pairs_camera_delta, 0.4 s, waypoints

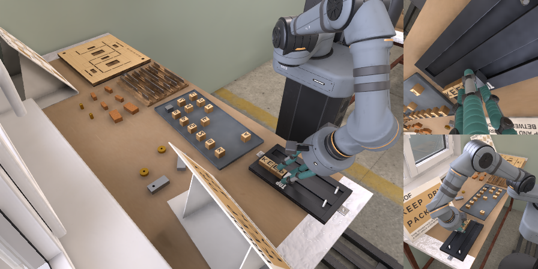R 236 106 803, -29 40 87, 62 77 -15, 31. Base. Camera 1474, -3 -73 -69

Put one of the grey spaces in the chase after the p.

position x=-2 y=+0 z=+5 rotation rx=-0.7 ry=-0.7 rz=+0.5 grip=+10 | base forward=+0 left=+0 turn_left=+0.0
